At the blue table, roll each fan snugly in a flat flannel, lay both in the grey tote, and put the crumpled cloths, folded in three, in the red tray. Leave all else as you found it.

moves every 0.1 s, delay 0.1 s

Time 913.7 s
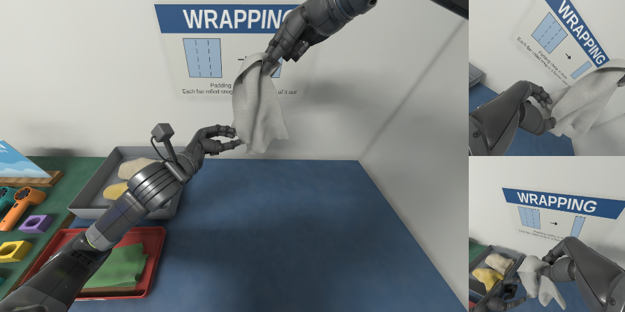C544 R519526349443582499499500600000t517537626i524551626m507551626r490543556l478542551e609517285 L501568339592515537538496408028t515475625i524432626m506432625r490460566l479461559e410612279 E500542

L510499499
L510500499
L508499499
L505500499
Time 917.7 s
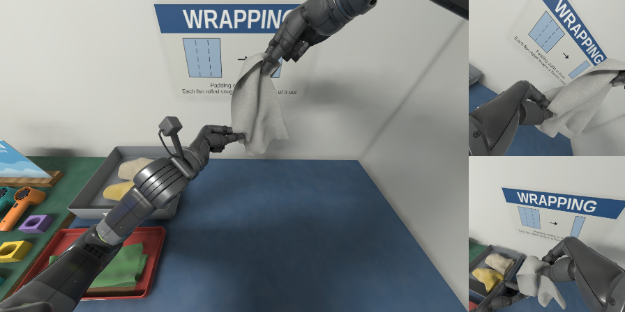C544 R519526349443582499499500600000t517537626i524551626m507551626r490543556l478542551e609517285 L503565339591515538539495408000t513458625i525453625m506449626r490457556l478458551e414611283 E500542

L482488498501501500500
L482487499500501501500
L483487500500502503500
L483486500500503504500
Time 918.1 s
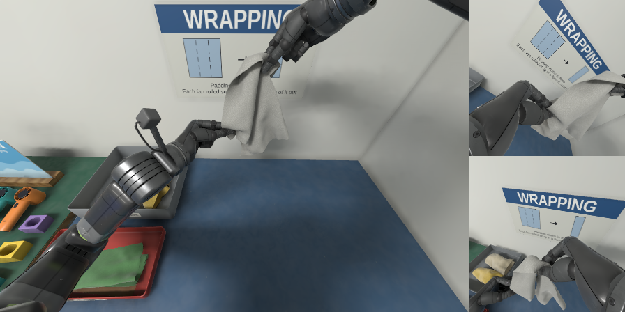C544 R519526349443582499499500600000t517537626i524551626m507551626r490543556l478542551e609517285 L496561339592515536538495407000t513458625i525453625m506449626r490457556l478458551e407607282 E500542

L483486500499503506500
L483485501499504508500
L484484501499505510500
L484484502498506511500
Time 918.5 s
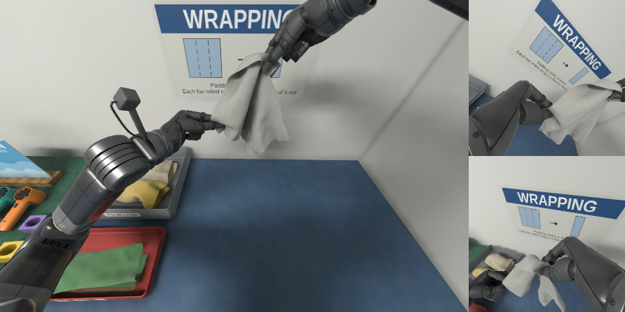C544 R519526349443582499499500600000t517537626i524551626m507551626r490543556l478542551e609517285 L490556339592522532534497406000t513458625i525453625m506449626r490457556l478458551e399599283 E500542

L485483502498507513500
L485483503498507514500
L485482502498508515500
L486482502497508516500
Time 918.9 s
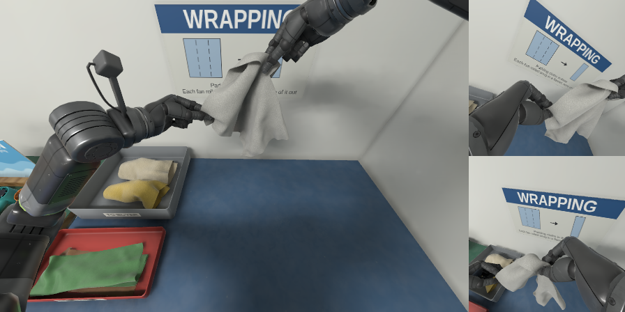C544 R519526349443582499499500600000t517537626i524551626m507551626r490543556l478542551e609517285 L484551340589538524526499403000t513458625i525453625m506449626r490457556l478458551e392586286 E500542

L488483502497508515500
L491487502498507512500
L495492501499504507500
hold
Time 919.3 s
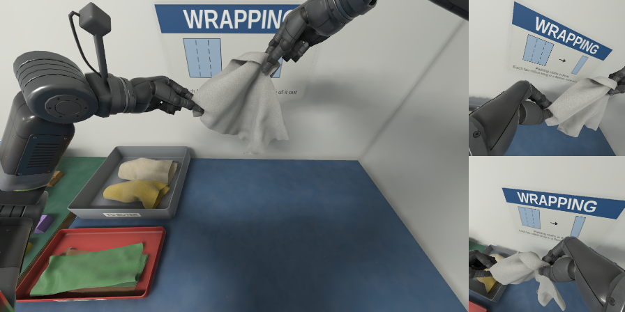C544 R519526349443582499499500600000t517537626i524551626m507551626r490543556l478542551e609517285 L479546341583555513516500401000t514458625i525453625m506449626r490457556l478458551e390575290 E500542

hold
hold
hold
hold
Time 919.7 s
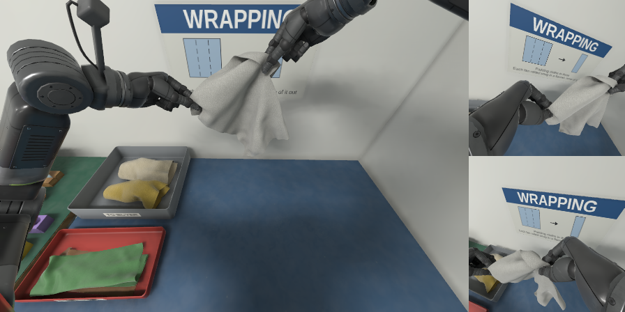C544 R519526349443582499499500600000t517537626i524551626m507551626r490543556l478542551e609517285 L478545341581557512515500401000t514458625i525453625m506449626r490457556l478458551e390574290 E500542

hold
hold
hold
hold
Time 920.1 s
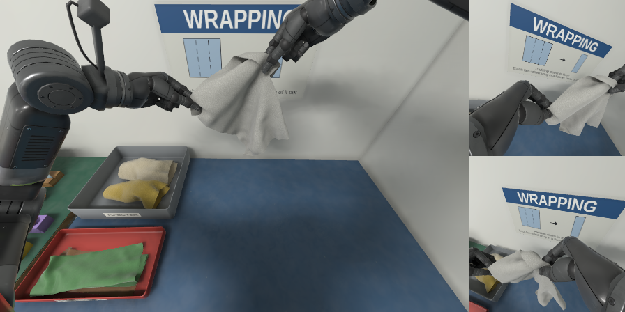C544 R519526349443582499499500600000t517537626i524551626m507551626r490543556l478542551e609517285 L478545341581557512515500401000t514458625i525453625m506449626r490457556l478458551e390574290 E500542

hold
hold
R502503498501500501500 L502494500500501503500
R504508498501500503500 L504488501500502506500
R507515499500500506500 L508480503499503509500
